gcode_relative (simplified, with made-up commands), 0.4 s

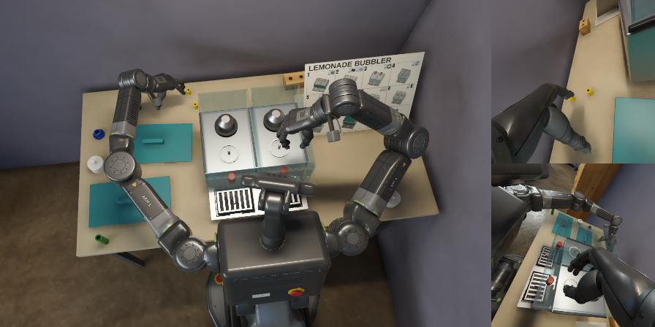R 355 -102 347, -19 -2 -98, 25 97 -7, 27, tips 15 25 125, 24 67 125, 7 68 126, -10 40 66, -22 39 59. L 706 283 92, -2 3 -100, -56 83 3, 96, tips 15 12 123, 24 -103 125, 6 -106 125, -10 -40 68, -21 -39 61. Base. Camera -74 97 1343, 36 -5 -93, -12 -99 1

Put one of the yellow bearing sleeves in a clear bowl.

T1 G91 G1 X0.0 Y0.0 Z0.0 A0.0 B0.0 C0.0 S26.6
T2 G91 G1 X1.9 Y-36.2 Z-5.8 A-0.1 B0.0 C-1.9 S70.4
T2 M100 (thumb) -0.5 -18.3 1.2
T2 M100 (index) -0.3 14.9 0.7
T2 M100 (middle) -0.1 17.0 0.1
